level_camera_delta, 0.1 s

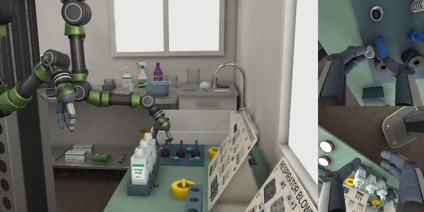R -330 310 1179, 0 100 0, -58 0 82, 41, tips 0 -30 145, 12 29 147, -12 28 146. L 3 550 1645, -1 100 0, 91 1 -41, 21, tips 0 20 145, 12 -19 146, -12 -19 146. Base. Camera 592, 0 20 98, 100 2 0

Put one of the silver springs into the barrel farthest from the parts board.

R500500500500500500499t500500500i500500500m500500500 L500503500500500500499t500498500i500502500m500502500 B500500500
